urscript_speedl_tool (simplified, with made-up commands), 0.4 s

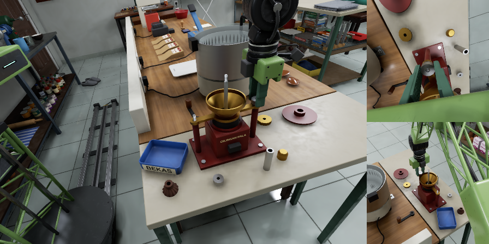R 162 321 455, 0 100 0, 20 0 -98, 27. Base. Camera 461, -8 62 78, 99 13 0

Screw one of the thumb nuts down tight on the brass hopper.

speedl(in_tool([0.000, 0.000, 0.000, 0.00, 0.00, 0.01]), a=5)
rq_move(151)
set_base([0.000, 0.000, 0.000])
